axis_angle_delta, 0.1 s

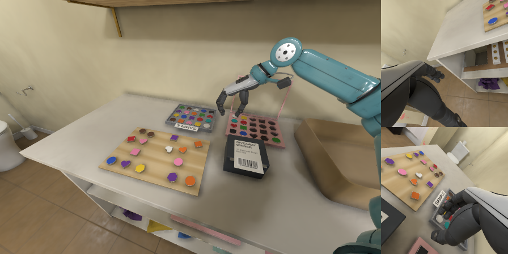R 529 -338 131, 1 1 -100, 66 75 1, 35, tips 15 21 125, 24 72 126, 7 72 125. L 418 363 84, 0 0 -100, -100 0 0, 96, tips 15 12 123, 21 -106 124, 4 -106 125. Base. Head -24 38. Camera 216 -35 381, 72 -32 -62, -41 -91 0

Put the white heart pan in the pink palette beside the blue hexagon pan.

right position: 0.3 5.2 0.1; rotation: 0.32 0.09 0.94 1.1; thumb: 0.0 -0.1 0.0; index: 0.0 0.1 0.0; middle: 0.0 0.0 0.0
left position: 0.0 0.0 0.0
base: 0.0 0.0 0.0
head: 0.2 -0.1
